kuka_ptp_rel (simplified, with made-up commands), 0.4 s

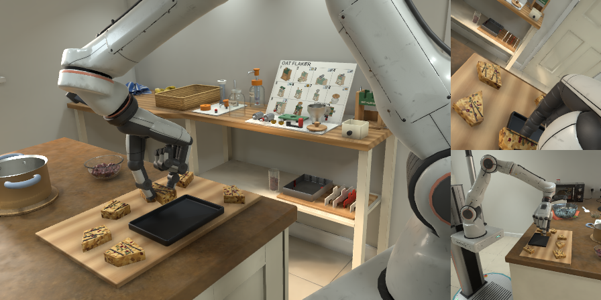R joints -33 25 95 -62 95 100, 569 180 79, 1 1 -100, 12 -99 -1, 15, tips 21 42 176, 22 91 178, 9 64 89, -15 60 80, -31 59 72. Torso joints 530. Base. Camera -170 523 430, 78 -54 -32, -58 -81 -5

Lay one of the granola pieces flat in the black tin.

PTP_REL {A1 2.45, A2 2.02, A3 -1.85, A4 1.38, A5 6.73, A6 5.36}
GRIP(0.0)
